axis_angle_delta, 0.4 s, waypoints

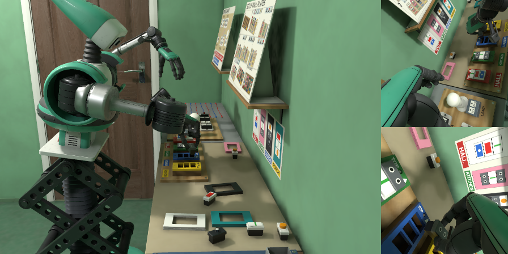R 416 -7 91, 10 -49 -86, 98 18 1, 9, tips 15 29 124, 16 61 125, 6 45 63, -10 43 56, -22 42 51. L 320 369 303, 2 1 -100, -71 70 -1, 96, tips 15 12 123, 21 -106 124, 4 -106 125, -13 -107 122, -28 -104 102. Base. Camera 369 -1270 546, 3 96 -29, 100 -3 0

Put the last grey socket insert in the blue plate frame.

right position: -2.1 2.1 -1.2; rotation: -0.01 0.02 -1.00 9.2; gripper: 0.0; thumb: 0.3 1.2 -0.3; index: 0.1 -1.0 -0.3; ring: 0.0 0.0 0.0; little: 0.0 0.0 0.0
left position: 0.0 0.0 0.0
base: 0.0 0.0 0.0
